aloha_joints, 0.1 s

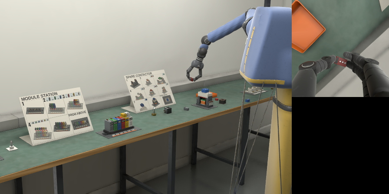R joints 58 106 -89 109 -42 -11 93, 440 -847 149, 29 -16 -94, 95 -1 30, 24, tips 0 -24 176, 15 17 176, -15 27 178. Torso joints 884. Base. Camera 690 2529 853, 5 -97 -25, -100 -5 1
[1.008, 1.851, -1.548, 1.899, -0.735, -0.195, 1.617, 0.16, 0.000, -0.024, 0.176, 0.015, 0.017, 0.176, -0.015, 0.027, 0.178, 0.884, 0.000, 0.000, 0.000]

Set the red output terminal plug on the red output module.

[0.998, 1.839, -1.547, 2.046, -0.699, -0.450, 1.734, 0.06, 0.000, -0.016, 0.174, 0.015, 0.016, 0.176, -0.015, 0.015, 0.175, 0.884, 0.000, 0.000, 0.000]
